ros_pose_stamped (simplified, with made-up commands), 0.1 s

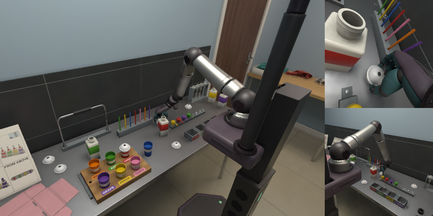R 586 46 41, 0 0 -100, 57 82 0, 34, tips 15 12 124, 15 80 125, 6 44 70, -10 41 62, -21 39 55. Base. Camera -256 783 828, 64 -57 -52, -64 -77 5
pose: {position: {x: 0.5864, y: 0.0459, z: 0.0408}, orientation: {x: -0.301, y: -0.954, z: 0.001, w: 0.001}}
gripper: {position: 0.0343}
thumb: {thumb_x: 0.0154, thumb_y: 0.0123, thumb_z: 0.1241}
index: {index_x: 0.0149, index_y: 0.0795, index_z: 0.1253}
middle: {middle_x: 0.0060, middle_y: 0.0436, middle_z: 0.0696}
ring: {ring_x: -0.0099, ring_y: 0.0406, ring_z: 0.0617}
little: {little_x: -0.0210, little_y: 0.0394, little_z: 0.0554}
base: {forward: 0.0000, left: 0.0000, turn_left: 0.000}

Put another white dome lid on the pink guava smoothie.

pose: {position: {x: 0.5834, y: 0.0496, z: 0.0942}, orientation: {x: -0.300, y: -0.954, z: 0.001, w: 0.002}}
gripper: {position: 0.0189}
thumb: {thumb_x: 0.0155, thumb_y: 0.0181, thumb_z: 0.1235}
index: {index_x: 0.0154, index_y: 0.0742, index_z: 0.1246}
middle: {middle_x: 0.0060, middle_y: 0.0436, middle_z: 0.0666}
ring: {ring_x: -0.0099, ring_y: 0.0416, ring_z: 0.0597}
little: {little_x: -0.0210, little_y: 0.0406, little_z: 0.0542}
base: {forward: -0.0001, left: 0.0001, turn_left: 0.000}
